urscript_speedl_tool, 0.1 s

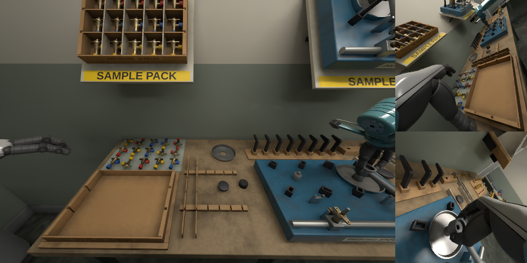R 552 334 300, 4 99 -12, 97 -1 26, 32, tips 15 22 124, 21 69 125, 4 68 125. L -384 252 198, 19 96 18, -72 26 -65, 96, tips 16 36 106, 21 -130 107, 4 -130 108. Base. Head 0 33. Camera 438, 0 54 84, 100 0 0

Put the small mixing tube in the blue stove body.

speedl(in_tool([0.004, 0.000, 0.030, 0.00, 0.00, 0.00]), a=5) # right
rq_move(209) # right
set_thumb([0.000, 0.000, 0.000]) # right
set_index([0.000, 0.000, 0.000]) # right
set_middle([0.000, 0.000, 0.000]) # right
speedl(in_tool([0.000, 0.000, 0.000, 0.00, 0.00, 0.00]), a=5) # left
rq_move(0) # left
set_thumb([0.000, 0.000, 0.000]) # left
set_index([0.000, 0.000, 0.000]) # left
set_middle([0.000, 0.000, 0.000]) # left
set_base([0.000, 0.000, 0.00])
set_head([0.00, 0.00])
